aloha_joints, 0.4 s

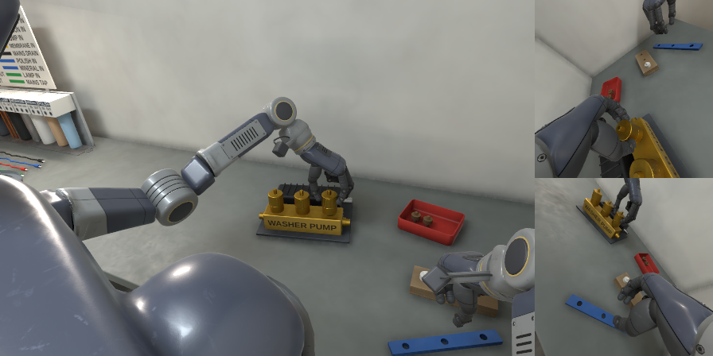R joints 84 61 -70 103 78 -79 -23, 448 -340 95, 0 0 -100, 84 54 0, 28, tips 15 26 125, 24 68 126, 7 69 126, -10 41 66, -22 39 59. L joints -5 72 -28 38 56 -82 -49, 639 -39 109, 0 0 -100, -28 96 0, 34, tips 16 -22 124, 24 -71 125, 6 -71 125, -10 -40 66, -21 -39 60. Torso joints 588. Base. Camera -1 -333 594, 69 51 -51, 54 -84 -11
[-0.091, 1.256, -0.484, 0.662, 0.973, -1.424, -0.862, 0.35, 0.016, -0.022, 0.124, 0.024, -0.071, 0.125, 0.006, -0.071, 0.125, -0.010, -0.040, 0.066, -0.021, -0.039, 0.060, 1.461, 1.059, -1.222, 1.793, 1.365, -1.381, -0.401, 0.29, 0.015, 0.026, 0.125, 0.024, 0.068, 0.126, 0.007, 0.069, 0.126, -0.010, 0.041, 0.066, -0.022, 0.039, 0.059, 0.588, 0.000, 0.000, 0.000]

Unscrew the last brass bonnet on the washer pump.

[-0.102, 1.082, -0.514, 1.045, 0.498, -1.368, 0.008, 0.15, 0.019, -0.054, 0.114, 0.022, -0.054, 0.121, 0.005, -0.055, 0.119, -0.010, -0.040, 0.061, -0.021, -0.039, 0.057, 1.461, 1.059, -1.222, 1.793, 1.365, -1.381, -0.401, 0.29, 0.015, 0.026, 0.125, 0.024, 0.068, 0.125, 0.007, 0.069, 0.126, -0.010, 0.041, 0.066, -0.021, 0.039, 0.059, 0.589, 0.000, 0.000, 0.000]
